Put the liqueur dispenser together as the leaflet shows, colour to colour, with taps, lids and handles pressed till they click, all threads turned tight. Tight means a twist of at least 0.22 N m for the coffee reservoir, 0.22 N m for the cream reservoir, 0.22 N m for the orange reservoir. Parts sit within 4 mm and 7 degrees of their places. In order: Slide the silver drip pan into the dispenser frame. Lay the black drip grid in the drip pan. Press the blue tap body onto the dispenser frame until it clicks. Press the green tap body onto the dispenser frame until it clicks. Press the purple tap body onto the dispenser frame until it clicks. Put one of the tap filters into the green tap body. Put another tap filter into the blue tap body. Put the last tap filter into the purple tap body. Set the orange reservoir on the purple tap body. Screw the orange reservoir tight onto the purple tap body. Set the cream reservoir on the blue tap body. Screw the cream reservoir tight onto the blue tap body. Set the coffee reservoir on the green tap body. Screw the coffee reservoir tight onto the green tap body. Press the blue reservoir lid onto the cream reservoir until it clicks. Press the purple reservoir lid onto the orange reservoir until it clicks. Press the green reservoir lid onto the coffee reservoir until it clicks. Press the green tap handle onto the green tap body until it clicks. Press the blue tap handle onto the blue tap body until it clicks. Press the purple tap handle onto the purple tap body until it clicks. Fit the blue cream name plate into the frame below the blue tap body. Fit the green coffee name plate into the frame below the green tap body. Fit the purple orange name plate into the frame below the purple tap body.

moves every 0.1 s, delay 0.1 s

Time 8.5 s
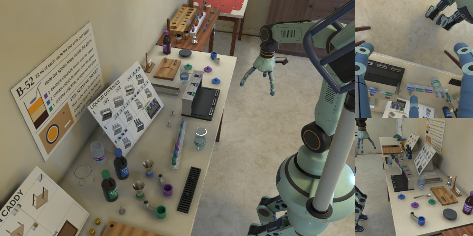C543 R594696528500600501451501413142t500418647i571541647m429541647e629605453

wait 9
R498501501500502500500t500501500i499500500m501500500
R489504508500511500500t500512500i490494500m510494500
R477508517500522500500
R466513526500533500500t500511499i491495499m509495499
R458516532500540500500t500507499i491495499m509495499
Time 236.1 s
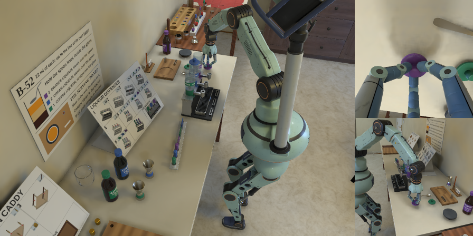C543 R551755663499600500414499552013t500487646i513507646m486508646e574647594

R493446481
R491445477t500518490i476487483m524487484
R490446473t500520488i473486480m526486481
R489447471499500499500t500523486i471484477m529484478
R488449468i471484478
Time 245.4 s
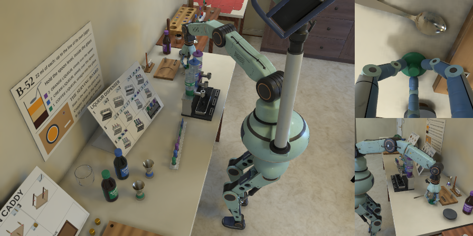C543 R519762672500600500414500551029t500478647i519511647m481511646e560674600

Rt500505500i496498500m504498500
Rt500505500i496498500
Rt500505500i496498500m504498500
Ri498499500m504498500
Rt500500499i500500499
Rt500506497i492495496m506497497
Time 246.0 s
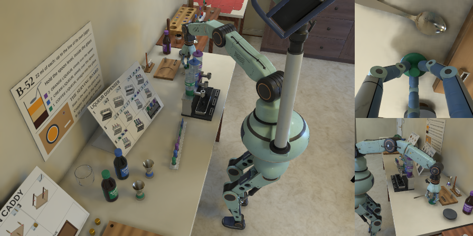C543 R519762672500600500414500551017t500484647i515509647m485508647e560674600

Rt500516492i480488488m517490489
Rt500520490i476486485m521488486
hold
hold
hold
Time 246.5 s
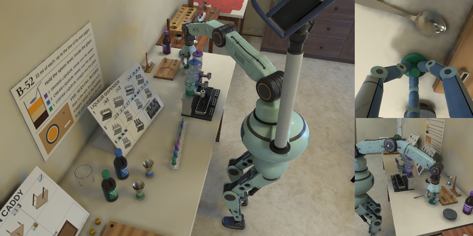C543 R519762672500600500414500551014t500486646i513508646m487507646e560674600

R500488499
R499475497
R497461490
R494451483
R492444477t500518490i477485484m522488485
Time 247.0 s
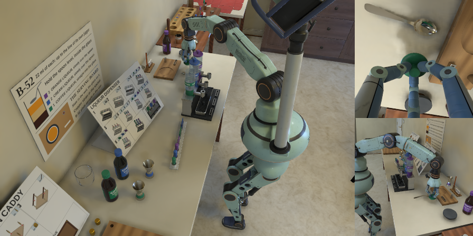C543 R518750669500600500414500551014t500487646i513508646m487507646e560667598

R490443472t500519489i476484483m523487484
R490444470t500522487i473482480m526485481
R490446470t500524485i470481476m528484478
R491457473
R492469478i470482477
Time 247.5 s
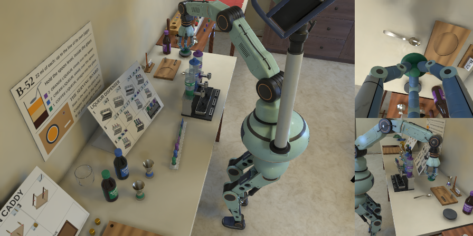C543 R513720654499600500414499551013t500487646i513508646m488507645e561646585

R495485488
R499495496
Rt500521488i473483480m525486482
Rt500516491i478486485m520489487
hold
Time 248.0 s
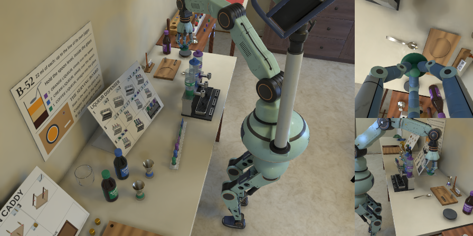C543 R511714650500600500414500551013t500486646i513508646m487507645e562640580

Rt500517491
B496501500
B485505500
B470509500
B458513500
B450515500
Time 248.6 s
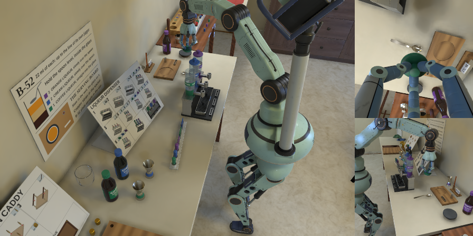C543 R518715645500600500414500551013t500486646i513508646m487507646e567640576

B449515500
B453513500
B465510500
B480506500
hold
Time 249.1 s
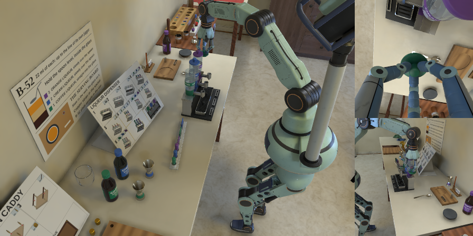C543 R540714631499600500414499551013t500486646i513508646m487507645e589640563

hold
hold
hold
hold
Ri479485486
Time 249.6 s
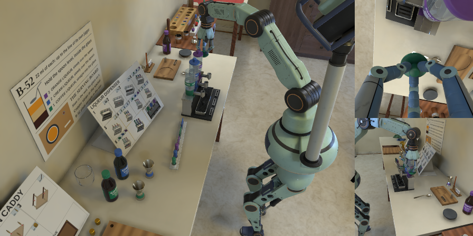C543 R540714632500600500414500551013t500486646i513508646m487507645e590640562

hold
hold
hold
R499487494
R497472488
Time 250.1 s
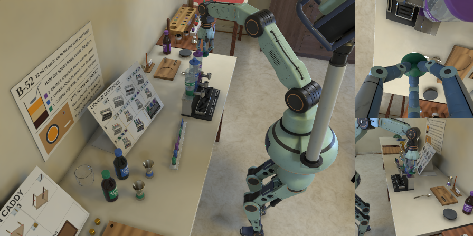C543 R540714631500600500414500551013t500486646i514508646m488507645e590640562

R495459481
R493452476500501500500
R491452470
R489457465t501519489i475484482m522487484
R486467457t501521488i474484481m524487483
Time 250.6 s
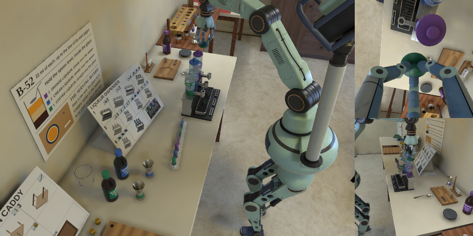C543 R536691619499600500415499552013t500486646i514508646m488507645e592632553

R483476450t501522487i472483479m525486481
R481487446t501522487m525486482
R481495444t501523486i471482478m526485480
R481502443t501524485i470481476m527485479
R481507445499499500500t501524485
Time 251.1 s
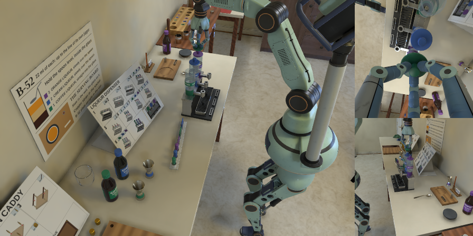C543 R526682591500600501415499552013t500486646i513508646m488507645e594622537

R482514447t501524485
R484520451499500500500
R488521463
R492520476
R496512488
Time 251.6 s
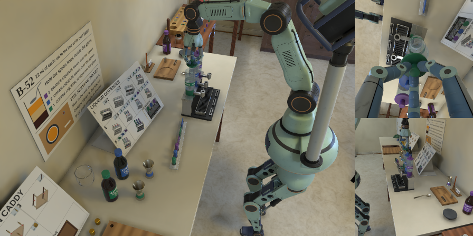C543 R517691566500600500414500551013t500487646i513508646m488507645e594618526

hold
hold
hold
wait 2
R500500501t501523486m527484479
hold
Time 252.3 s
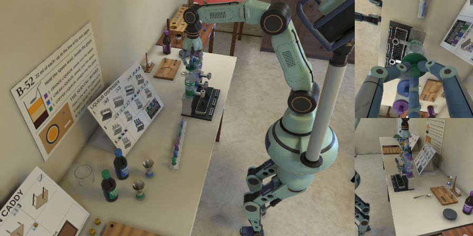C543 R517693564500600499414500551013t500487646i513508646m488507645e594618525

hold
hold
R499502501498500500500
R498504502497500501500
R498506502498500501500
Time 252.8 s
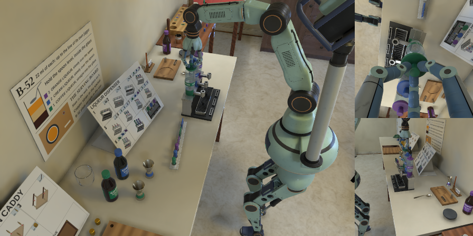C543 R517694565499600498414501551013t500487646i513508646m488507645e593619526

R499507500
R500507499
R500507499t501523486
R500506500t501523486
R500504500t501523486
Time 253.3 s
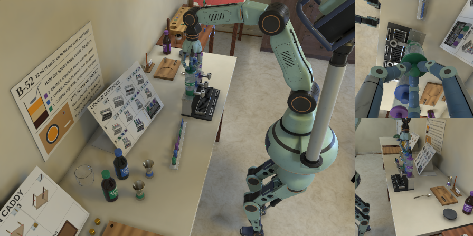C543 R516697565499600497414501551013t500487646i513508646m488507645e592619527

R500502500t501523486
Rt501523486
Rt501523486
Rt501523486
R501501500t501523486
R501505500t501523486
R500509500t501523486
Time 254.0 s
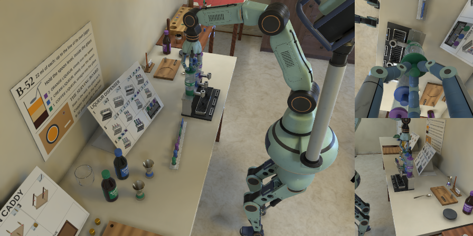C543 R516698565498600497414500551013t500487646i513508646m488507645e592619527

R500513500t501523486i470482476
R500516500
R500517500
R500518500
Rt500523486i470482478
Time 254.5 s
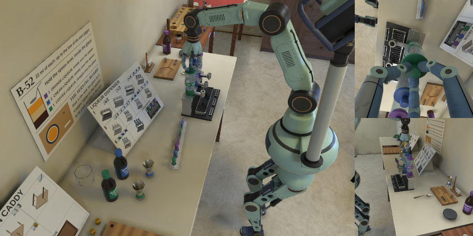C543 R516699565497600497414499551013t500488645i514508645m488508644e592619527

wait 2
R500510500
R500504500
R500500500
R500497500
hold
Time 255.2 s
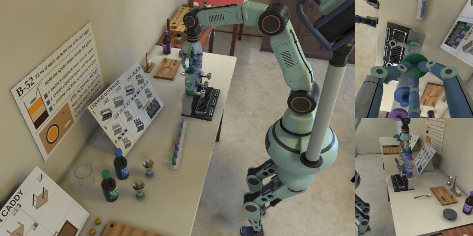C543 R516699565498600497414500551013t500488645i514509646m488508645e592619527

Rt500521488i472483480m525485482
Rt500523485i470482477m527484479
hold
Rt500518490i476486484m521487486
Rt500506497i491495496m508495496
Rt500499500i501500500m499500500
Rt500497500i503501500m497502500
Rt500495500i504502500m496502500
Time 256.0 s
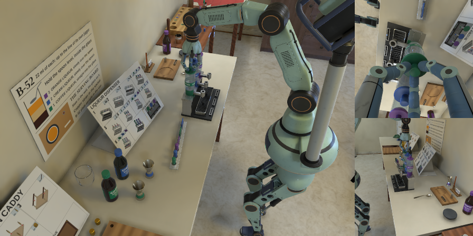C543 R516698565499600497414501551017t500485646i515509647m486509646e592619527

Rt500491500i506503499m493504500
R500500500i505503500m494503501
Ri503502500m496502501
hold
hold
R500491500
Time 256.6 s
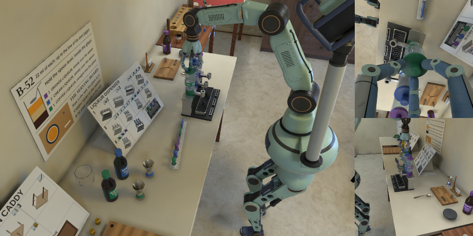C543 R516698565499600497414501551032t500476646i521512646m479512646e592619527

R500481498t500505498i493495497m507495497
R498478489500499500500t500499500i500499500m500499500
R495480476500497500500t500508497i489493495m511493495
R491488461501495500500t500497501i502501501m498501501
R489496448501493500500t500506498i492496497m508496497
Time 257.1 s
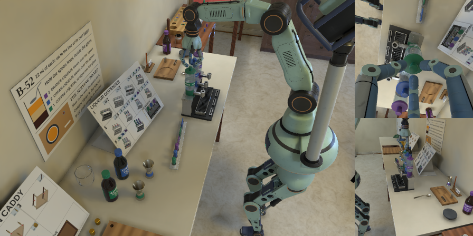C543 R515690560499600497413500550025t500478645i517510645m483510645e594618524

R488504441500493500500t500497502i506503503m494504503
R488509441500493500500
R488514441500492500500
R488517441500492500500t500498501i503502501
R489520443500493500500m499500500
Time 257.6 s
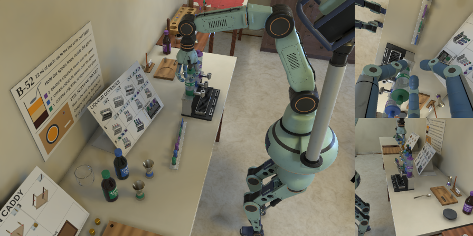C543 R508692529499600498407500537028t500478646i519510646m481511646e593616515

R488523443500493500500
R489526445500493500500
R489528447500494500500
R489532449500494500500
R490535450500494500500
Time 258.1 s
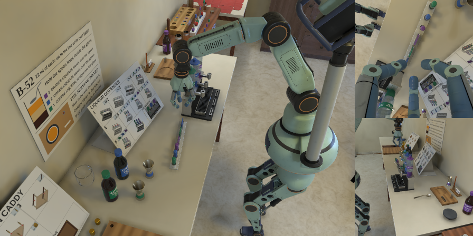C543 R502705499500600500403500525030t500477647i520511646m480511646e586620505

R491539452500494500500
R491541454500494500500
R491543459499495501500
R492543464499495501500
R494539472500496500500
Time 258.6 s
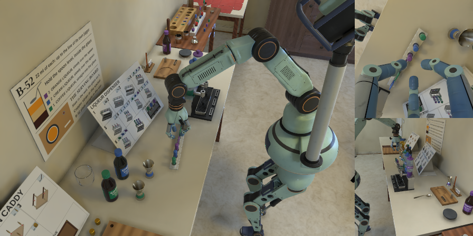C543 R496726474500600500401500515030t500477647i520511646m480511646e574631494

R496529482500498500500
R499517491
R500505498
hold
hold
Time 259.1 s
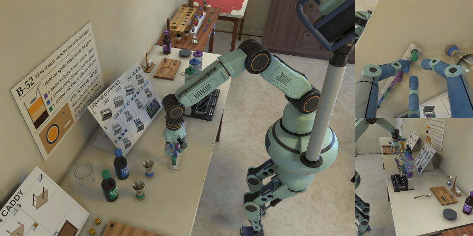C543 R495739465500600500401500511030t500477647i520511646m480511646e568638489

R499511501
R498522501
R498528501
R499529500
R500525500
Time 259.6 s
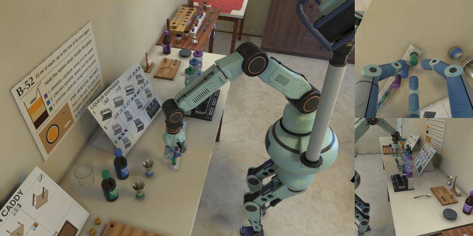C543 R494747465500600500401500511030t500477647i520511646m480511646e566641488

R500516500
R501508500
hold
hold
hold
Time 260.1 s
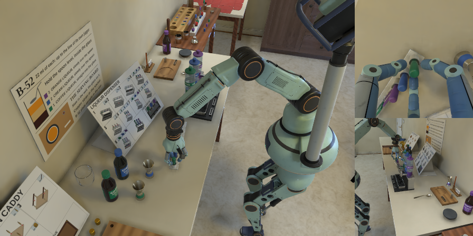C543 R494755465500600500401500511030t500477647i520511646m480511646e563645487

Rt500505500i496498500m504498500
hold
Rt500505500i496498500
Rt500505500i496498500m504498500
Rt500505500i496498500m504498500
Rt500505500i496497500m504498500
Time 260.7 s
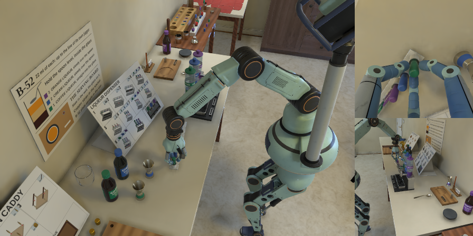C543 R494755465500600500401500511020t500483647i516509647m484509646e563645487

Rt500505500i496497500m504498500
Rt500506497i493496496m507496496
Rt500517490i478488485m521487485
Rt500527481i467481472m533481472
Rt500529479i465480468m535480469
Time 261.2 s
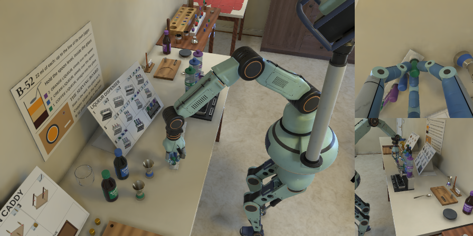C543 R494755465500600500401500511013t500487646i513507646m487508646e563645487

Rt500528480i466480469m534480470
Rt500527481
hold
hold
R500491500
R500481500
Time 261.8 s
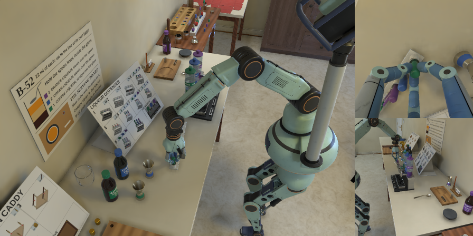C543 R494755465500600500401500511011t500489645i512508646m488507646e563645487

R505472501
R510466504
R519465512500501500500
R526468522499502500500
R530475534499502500500
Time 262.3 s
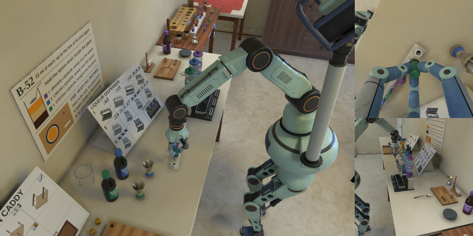C543 R499740467500600500401500511011t500489645i512508646m488507646e571635490

R532480544500502500500
R531485550500503499500
R529488551500503499500
R527489554500503499500
R525489555500503499500
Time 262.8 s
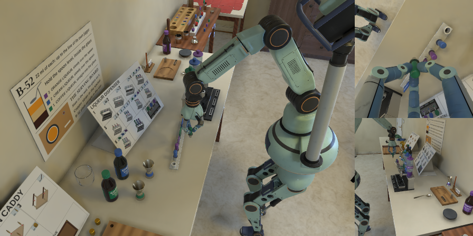C543 R515729490499600499401499516011t500489645i512508646m488507646e588619503

R524488556500504499500
R521487556500504500500
R518487556500503500500
R517486557500503499500
R515486557500504499500
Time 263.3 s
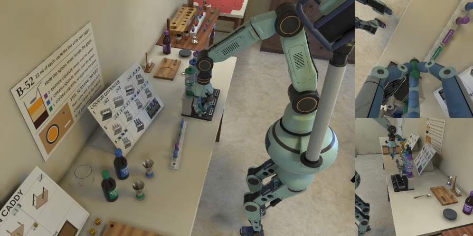C543 R528723520499600497402499522011t500489645i512508646m488507646e601613512

R512486558
R509487557501503500500
R506490556501503500500
R501496546
R497501536500500499500
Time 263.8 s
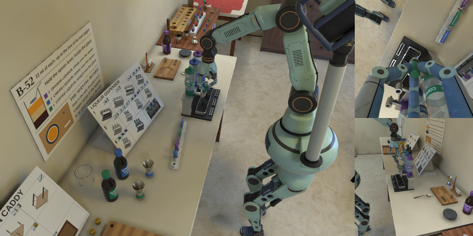C543 R534715550499600497404499528011t500489645i512508646m488507646e604612519

R496502519
Rt500526482i466480469m534481470
hold
hold
R500500500
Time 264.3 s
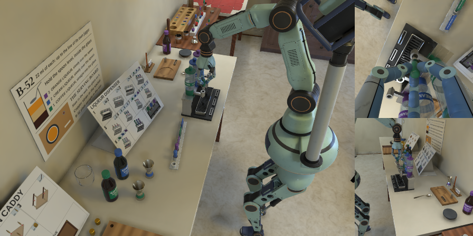C543 R534716560499600497404500528011t500489645i512508646m488508645e601614523

hold
R500501499501500501500
R500503498503500501500
R500505497503500501500
R500507498
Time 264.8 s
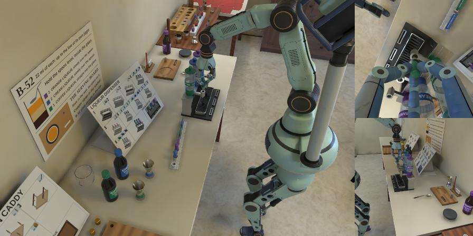C543 R534717560498600500404499528011t500489645i512508646m488508645e602614523

R501507500
R500507501
R500509500
R500513500
R500512500
